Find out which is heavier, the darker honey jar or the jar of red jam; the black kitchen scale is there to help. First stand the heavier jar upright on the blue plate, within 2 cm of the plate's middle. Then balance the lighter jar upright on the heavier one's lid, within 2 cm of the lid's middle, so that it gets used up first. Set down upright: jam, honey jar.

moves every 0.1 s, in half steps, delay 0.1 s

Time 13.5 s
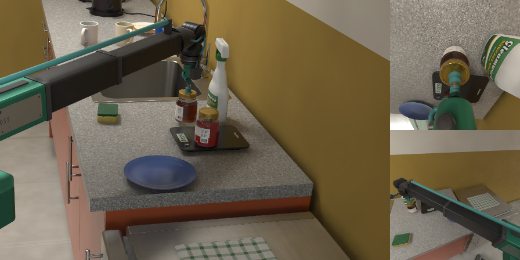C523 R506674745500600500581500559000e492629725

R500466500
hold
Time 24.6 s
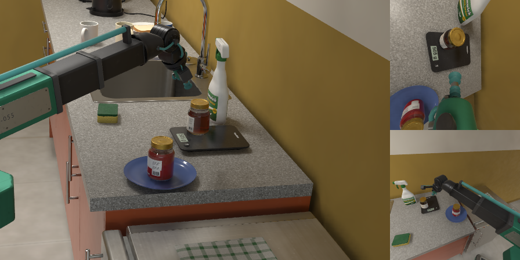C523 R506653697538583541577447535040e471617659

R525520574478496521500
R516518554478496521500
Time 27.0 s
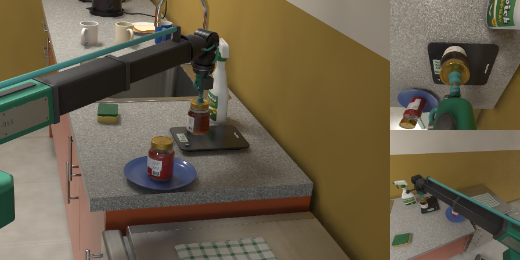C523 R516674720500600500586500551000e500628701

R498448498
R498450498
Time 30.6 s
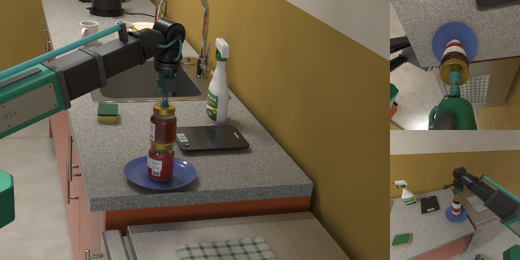C523 R490651647500600500594500535040e471608631

hold
hold
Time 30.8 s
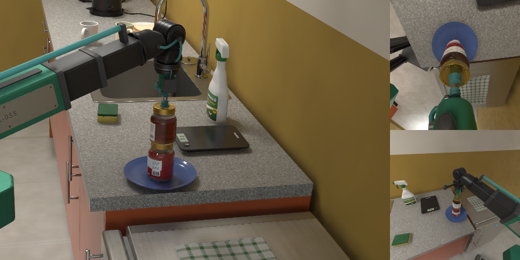C523 R490651647500600500594500535040e471609631

R500496500
R500488500
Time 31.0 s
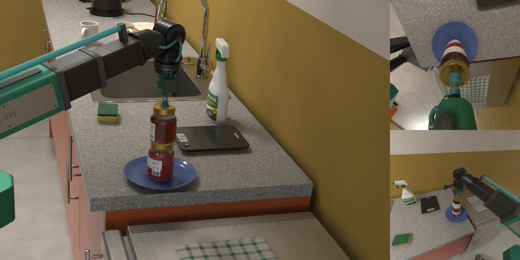C523 R490651647500600500594500535040e471609631

R500476500504500496500
R500464500509500489500
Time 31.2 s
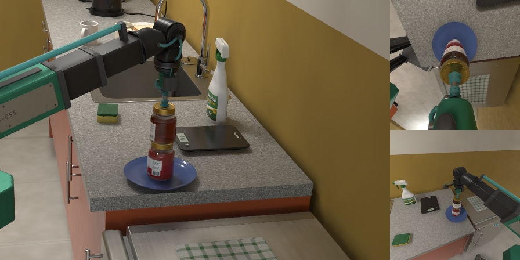C523 R490649647500600501594499535040e471608631

R498456498514500484500
R498452498518500478500
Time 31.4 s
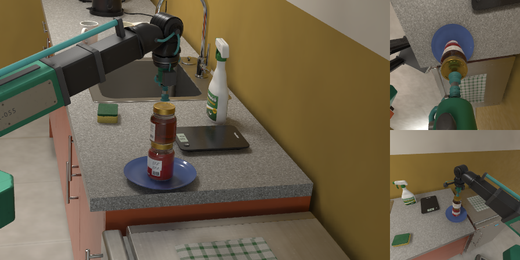C523 R490646647504600503594495535040e469605630

R498454498521500475500
R496454496523500473500
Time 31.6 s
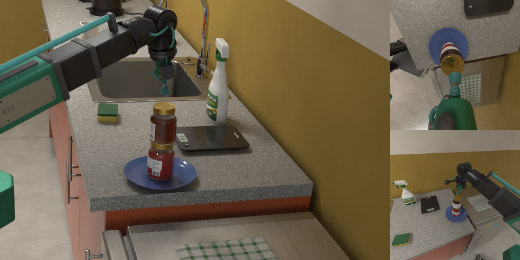C523 R489641646511599510593486534040e466601627

R493454495521500473500
R491454493521500473500
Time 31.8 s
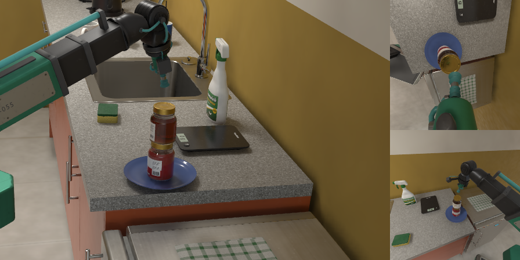C523 R489635646524595520590471532040e461598622

R489456491521500473500
R486458487523500473500
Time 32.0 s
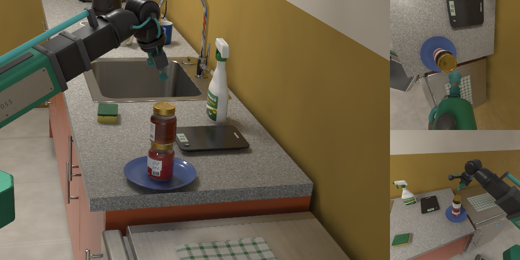C523 R488631646530592525588463530040e456596618

R482462484523500473500
R476468481521500473500
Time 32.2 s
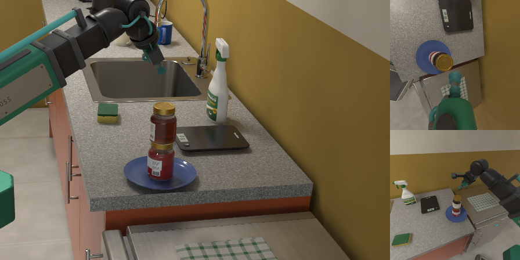C523 R486625644542584535582449525040e450595614

R476476481518500478500
R480486484514500484500
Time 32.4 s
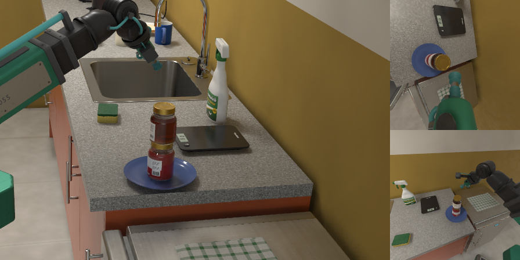C523 R483622642549577541577439521040e444595609

R489496489
R496500496502500498500
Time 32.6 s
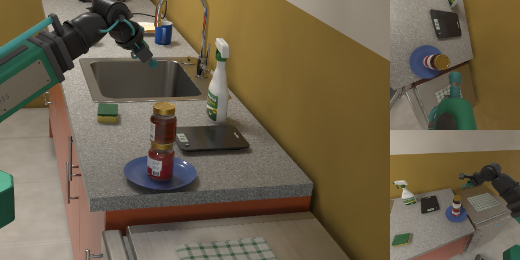C523 R482621640552573544574435519040e439597605

R500500500
hold
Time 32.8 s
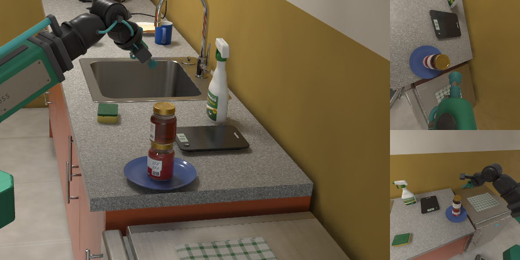C523 R481621640553572544573434518040e438597604

hold
hold
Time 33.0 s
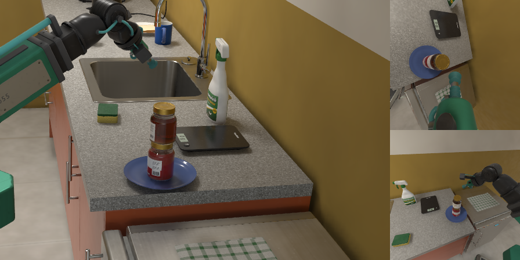C523 R481621640553572544573435518040e438597604

hold
hold
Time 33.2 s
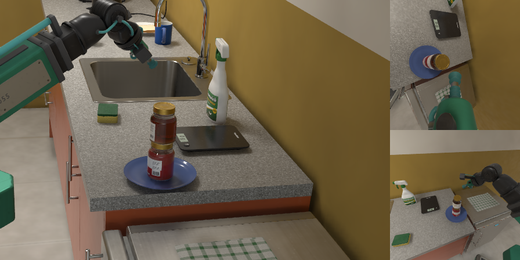C523 R481621640553572544573435518040e438597604

hold
hold
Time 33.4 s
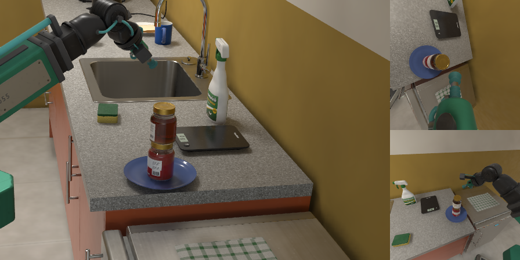C523 R481621640553572544573435518040e438597604

done
